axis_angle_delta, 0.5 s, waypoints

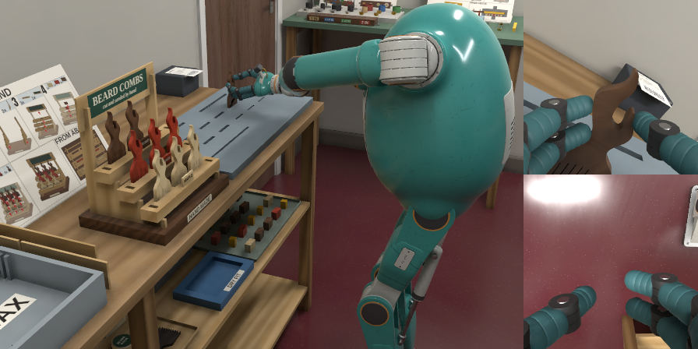R 19 -390 492, 2 -2 -100, 0 100 -2, 21, tips 0 -20 146, 12 18 146, -12 18 146. L 625 -169 958, 99 -8 -11, -2 -87 49, 29, tips 0 24 146, 12 -20 147, -12 -22 146. Base. Camera -222 1654 1586, 34 -84 -43, -93 -38 -1

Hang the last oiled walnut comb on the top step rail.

right position: 0.0 0.0 0.0; gripper: 2.1; thumb: 0.0 0.0 0.0; index: 0.0 0.0 0.0; middle: 0.0 0.0 0.0
left position: 0.0 0.1 1.7; gripper: 1.1; thumb: 0.0 -1.6 -0.5; index: 0.0 0.9 -0.3; middle: 0.0 1.0 -0.3
base: 0.0 0.0 0.0
